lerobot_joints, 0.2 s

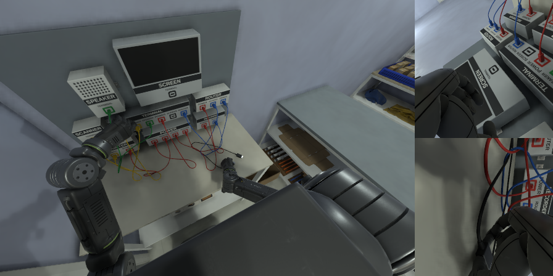R joints -10 32 -34 97 -41 -61 33, 395 -310 853, 15 -71 -69, 98 21 0, 8, tips 15 24 90, 15 52 92, 6 38 53, -8 36 47, -18 35 43. L joints 11 2 -6 130 33 -62 -102, 539 98 1239, 98 5 -18, -5 100 0, 14, tips 14 -21 90, 14 -58 91, 5 -37 62, -8 -34 55, -18 -33 50. Torso joints 913. Base. Head -25 52. Camera 120 -31 1576, 56 -26 -79, -42 -91 0
{"right_j1.pos": -9.7, "right_j2.pos": 31.6, "right_j3.pos": -33.9, "right_j4.pos": 97.2, "right_j5.pos": -40.8, "right_j6.pos": -60.7, "right_j7.pos": 33.5, "right_grip.pos": 10, "right_thumb_x.pos": 14.7, "right_thumb_y.pos": 24.1, "right_thumb_z.pos": 90.4, "right_index_x.pos": 14.7, "right_index_y.pos": 52.4, "right_index_z.pos": 92.0, "right_middle_x.pos": 5.5, "right_middle_y.pos": 37.6, "right_middle_z.pos": 52.8, "right_ring_x.pos": -8.5, "right_ring_y.pos": 35.7, "right_ring_z.pos": 46.8, "right_little_x.pos": -17.9, "right_little_y.pos": 35.0, "right_little_z.pos": 42.7, "left_j1.pos": 11.0, "left_j2.pos": 1.8, "left_j3.pos": -6.1, "left_j4.pos": 129.8, "left_j5.pos": 33.0, "left_j6.pos": -62.4, "left_j7.pos": -101.7, "left_grip.pos": 17, "left_thumb_x.pos": 14.1, "left_thumb_y.pos": -20.8, "left_thumb_z.pos": 90.4, "left_index_x.pos": 14.1, "left_index_y.pos": -58.1, "left_index_z.pos": 91.4, "left_middle_x.pos": 5.2, "left_middle_y.pos": -36.6, "left_middle_z.pos": 62.2, "left_ring_x.pos": -8.1, "left_ring_y.pos": -34.0, "left_ring_z.pos": 55.0, "left_little_x.pos": -17.9, "left_little_y.pos": -32.9, "left_little_z.pos": 49.9, "t1.pos": 912.8, "forward.pos": 0.0, "left.pos": 0.0, "turn_left.pos": 0.0, "pan.pos": -24.9, "tilt.pos": 52.0}

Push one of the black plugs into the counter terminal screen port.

{"right_j1.pos": -9.6, "right_j2.pos": 31.4, "right_j3.pos": -34.0, "right_j4.pos": 96.8, "right_j5.pos": -41.5, "right_j6.pos": -60.7, "right_j7.pos": 33.8, "right_grip.pos": 0, "right_thumb_x.pos": 15.9, "right_thumb_y.pos": 31.7, "right_thumb_z.pos": 87.3, "right_index_x.pos": 16.8, "right_index_y.pos": 43.2, "right_index_z.pos": 88.3, "right_middle_x.pos": 5.5, "right_middle_y.pos": 37.5, "right_middle_z.pos": 53.0, "right_ring_x.pos": -8.5, "right_ring_y.pos": 35.8, "right_ring_z.pos": 46.6, "right_little_x.pos": -17.6, "right_little_y.pos": 35.0, "right_little_z.pos": 42.7, "left_j1.pos": 11.0, "left_j2.pos": 1.7, "left_j3.pos": -6.1, "left_j4.pos": 129.8, "left_j5.pos": 33.0, "left_j6.pos": -62.5, "left_j7.pos": -101.6, "left_grip.pos": 18, "left_thumb_x.pos": 13.7, "left_thumb_y.pos": -21.2, "left_thumb_z.pos": 90.0, "left_index_x.pos": 14.1, "left_index_y.pos": -57.9, "left_index_z.pos": 91.3, "left_middle_x.pos": 5.2, "left_middle_y.pos": -36.6, "left_middle_z.pos": 62.4, "left_ring_x.pos": -8.1, "left_ring_y.pos": -34.8, "left_ring_z.pos": 54.2, "left_little_x.pos": -17.8, "left_little_y.pos": -32.9, "left_little_z.pos": 50.0, "t1.pos": 912.7, "forward.pos": -0.1, "left.pos": 0.0, "turn_left.pos": 0.0, "pan.pos": -24.9, "tilt.pos": 52.0}
